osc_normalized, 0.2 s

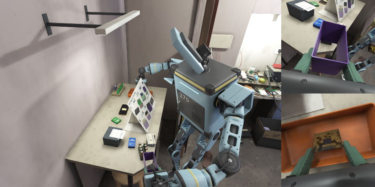R 128 -639 53, 24 25 -94, 73 -69 0, 68. L 530 207 143, -27 -82 -50, -95 32 -1, 59. Base. Camera 833 641 973, -40 -73 -55, -87 49 -1

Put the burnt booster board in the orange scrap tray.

[-0.021, -0.021, -0.072, -0.157, 0.136, 0.000, -0.16, 0.000, 0.000, 0.000, 0.000, 0.000, 0.000, 0.09, 0.000, 0.000, 0.000]
